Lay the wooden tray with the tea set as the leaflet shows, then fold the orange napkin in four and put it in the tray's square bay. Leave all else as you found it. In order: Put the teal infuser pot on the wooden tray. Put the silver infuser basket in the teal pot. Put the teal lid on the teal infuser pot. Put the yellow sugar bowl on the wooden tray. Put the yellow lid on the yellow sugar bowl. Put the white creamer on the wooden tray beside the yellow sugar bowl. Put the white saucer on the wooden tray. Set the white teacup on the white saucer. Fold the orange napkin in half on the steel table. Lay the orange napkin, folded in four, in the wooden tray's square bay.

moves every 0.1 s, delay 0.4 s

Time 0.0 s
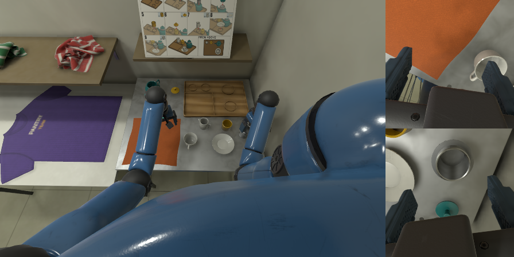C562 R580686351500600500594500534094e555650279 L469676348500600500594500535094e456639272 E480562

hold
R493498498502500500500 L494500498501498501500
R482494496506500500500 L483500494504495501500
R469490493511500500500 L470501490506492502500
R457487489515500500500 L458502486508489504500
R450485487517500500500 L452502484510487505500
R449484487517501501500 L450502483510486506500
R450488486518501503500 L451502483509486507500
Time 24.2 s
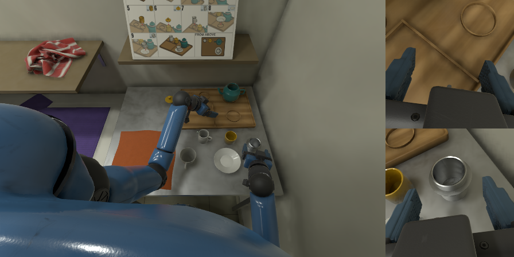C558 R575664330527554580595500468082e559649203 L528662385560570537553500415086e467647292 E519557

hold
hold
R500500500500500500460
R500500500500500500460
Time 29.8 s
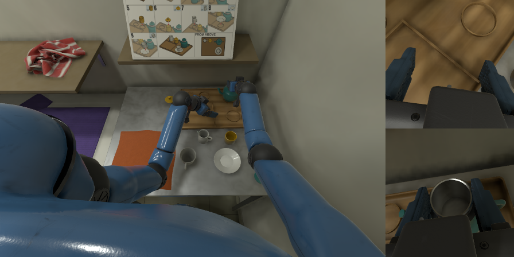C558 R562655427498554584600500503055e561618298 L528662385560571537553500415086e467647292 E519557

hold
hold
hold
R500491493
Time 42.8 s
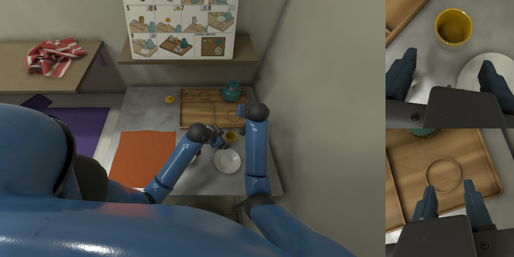C558 R566654372510577563599500484036e559644266 L540667342553578533552500415083e461652268 E519557

R504508448496506501500
R504508448496506501500
R504507447496506501500
R504507448496505501500
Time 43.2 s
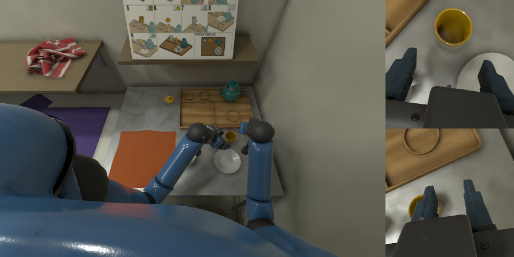C558 R568657349514580558597500476036e559650248 L540667342553578532552500415083e461652267 E519557

R504508448496505501500
R504507450496506501500
R503505459497505501500
R502504471498503501500
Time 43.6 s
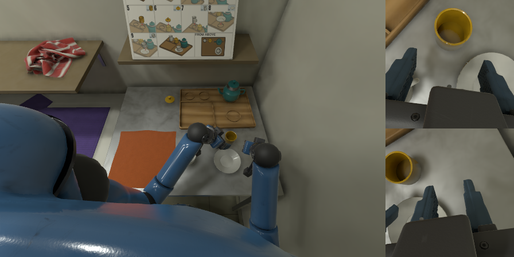C558 R569660326518584552595500467036e559653230 L540667342553578532552500415083e461652267 E519557

R501503485
R500501496499501500500
hold
hold
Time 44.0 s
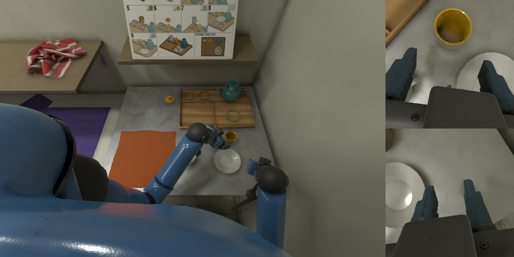C558 R571662306520586547592500461036e559651211 L540667343553578532552500415083e461652268 E519557

L507503504
L514507508
L519510511500500501500
L521512513
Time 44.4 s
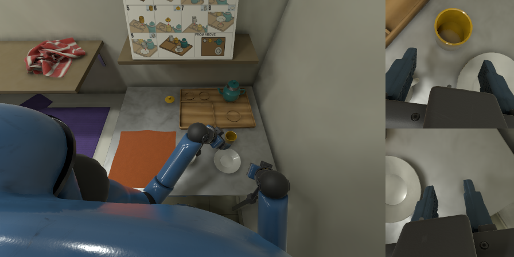C558 R571663304520587546591500460036e559650207 L540667342553578532552500415083e461652267 E519557

L520512513
L516513510
L511512507
L507509504
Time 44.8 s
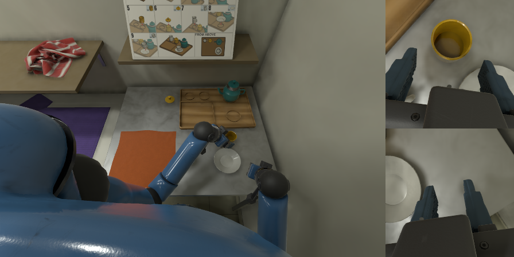C558 R571663304520587546591500460036e559650207 L546670346552579532552500415083e465652271 E519557

L503505502
hold
hold
L500500500500500500460
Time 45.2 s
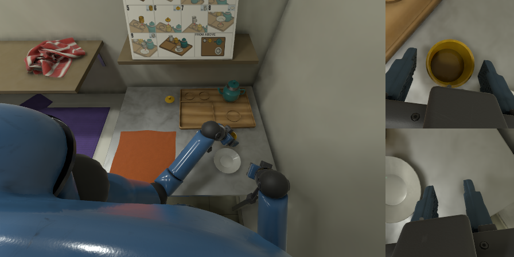C558 R571663304520587546591500460036e559650207 L553676350552579532552500415083e469651275 E519557

hold
hold
hold
hold
hold
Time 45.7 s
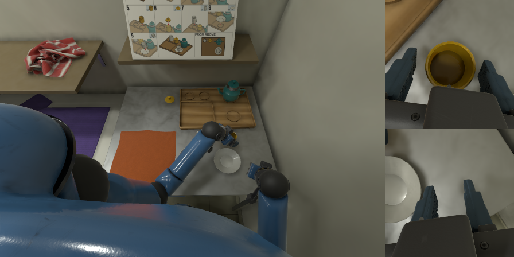C558 R571663304520587546591500460036e559650207 L553677351552579532552500415083e469651276 E519557

L500498499
L500491499
L500484500
L500480501
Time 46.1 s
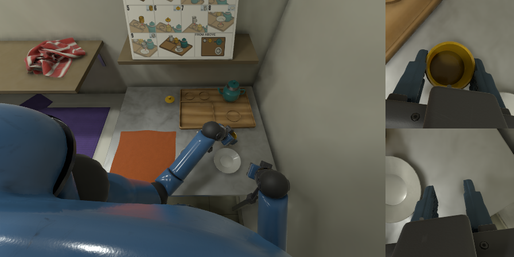C558 R571663304520587546591500460036e559650207 L553677351552579532552500415056e469651276 E519557

L500480500
L500487500
hold
hold
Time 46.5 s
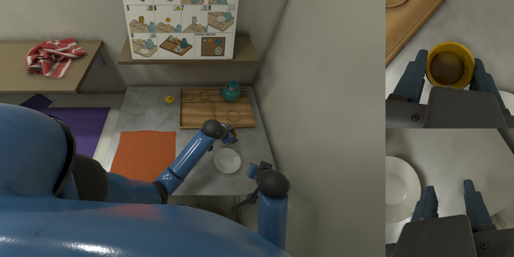C558 R571663304520587546591500460036e559650207 L553672351552579532552500415056e470651276 E519557

L495499511500496500500
L490498523500492500500
L485496536500488500500
L481495545501485500500
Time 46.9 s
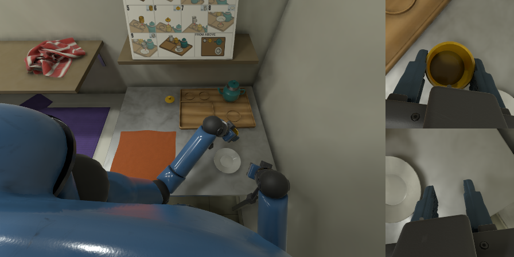C558 R571663304520587546591500460036e559650207 L553668351552579532552500415056e471650278 E519557

L479496550500484500500
L479496550500483500500
L479496550501483500500
L479496550501483500500
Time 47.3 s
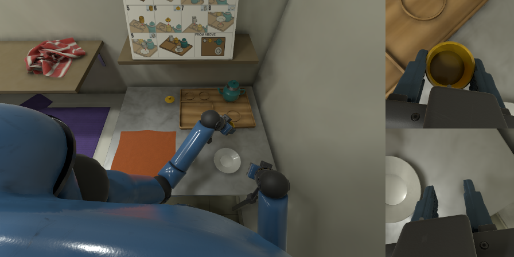C558 R571663304520587546591500460036e559650207 L548667363547579539563500423056e473649281 E519557

L479497550500484500500
L480498550500484500500
L481500550501484500500
L482500550501484500500
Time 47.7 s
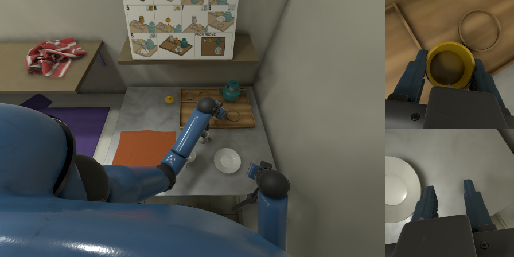C558 R571663304520587546591500460036e559650207 L539666385536579550581500441056e476646291 E519557

L483501550500485500500
L484503549500485500500
L486507543501487500500
L489511534501490500500
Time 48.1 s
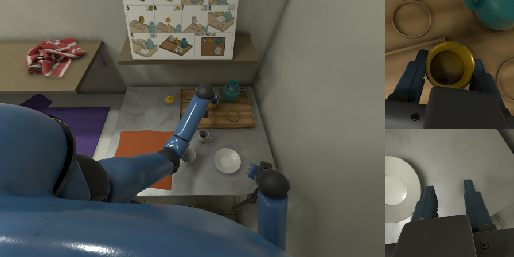C558 R571663304520587546591500460036e559650207 L531666407523579557592500462056e479639303 E519557

L494514519500494500500
L498515507
L500514500
L501510499501500500520
